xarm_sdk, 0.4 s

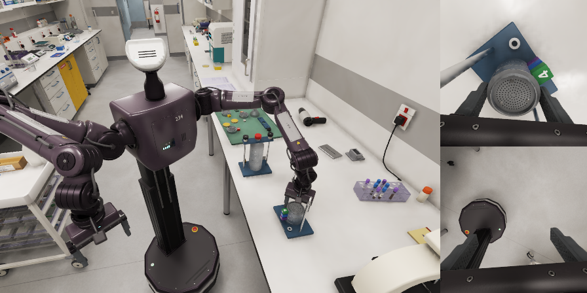R 323 -378 314, 0 0 -100, 0 -100 0, 110. L 572 285 90, 0 0 -100, -97 -25 0, 75. Base. Camera 790 -400 901, -57 57 -59, 71 70 -1
right.set_servo_cartesian([323.3, -378.4, 314.2, -180.0, 0.1, 0.0])
right.set_gripper_position(850)
left.set_servo_cartesian([572.0, 284.7, 90.3, -179.8, 0.1, -75.7])
left.set_gripper_position(583)
base.move(0.0, 0.0, 0.0)

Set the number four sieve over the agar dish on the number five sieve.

right.set_servo_cartesian([323.4, -378.1, 314.2, -179.9, 0.1, 0.0])
left.set_servo_cartesian([572.0, 284.7, 88.6, -179.9, 0.1, -75.7])
left.set_gripper_position(675)
